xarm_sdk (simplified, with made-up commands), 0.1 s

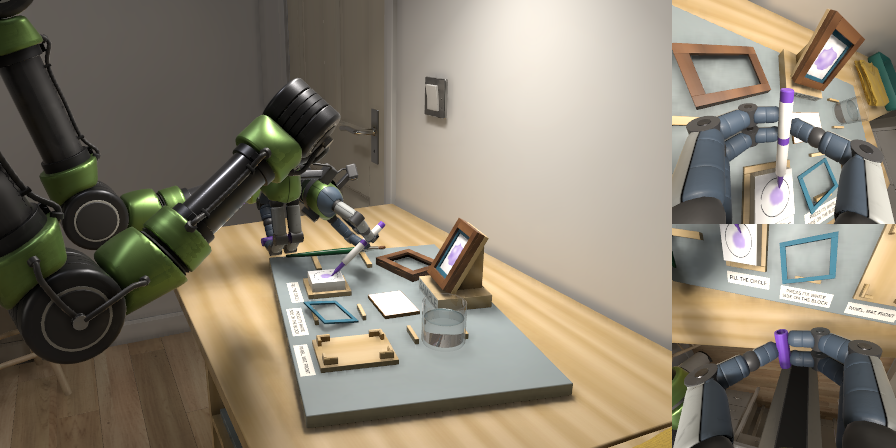R 453 85 993, -7 20 -98, 22 -95 -21, 7, tips 0 -13 129, 12 11 130, -12 12 130. L 634 200 943, 67 -44 -60, -13 -86 49, 6, tips 0 12 129, 12 -11 130, -12 -10 130. Base. Camera 384 -812 1310, 17 94 -30, 98 -18 -2
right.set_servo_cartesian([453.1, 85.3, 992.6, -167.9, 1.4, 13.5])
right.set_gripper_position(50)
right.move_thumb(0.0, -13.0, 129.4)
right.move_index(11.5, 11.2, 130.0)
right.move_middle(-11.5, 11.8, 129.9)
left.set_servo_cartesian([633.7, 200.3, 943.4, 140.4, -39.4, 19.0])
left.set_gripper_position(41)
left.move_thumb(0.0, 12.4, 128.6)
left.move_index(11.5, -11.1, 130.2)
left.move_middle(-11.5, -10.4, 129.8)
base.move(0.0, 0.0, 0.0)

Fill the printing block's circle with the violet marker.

right.set_servo_cartesian([453.1, 85.2, 992.5, -167.9, 1.4, 13.5])
right.set_gripper_position(0)
right.move_thumb(0.0, -6.3, 125.8)
right.move_index(11.5, 5.9, 127.5)
right.move_middle(-11.5, 7.5, 127.7)
left.set_servo_cartesian([621.7, 194.2, 943.4, 140.3, -39.5, 19.1])
left.set_gripper_position(0)
left.move_thumb(0.0, 2.2, 123.4)
left.move_index(11.5, -0.3, 123.4)
left.move_middle(-11.5, -2.3, 125.7)
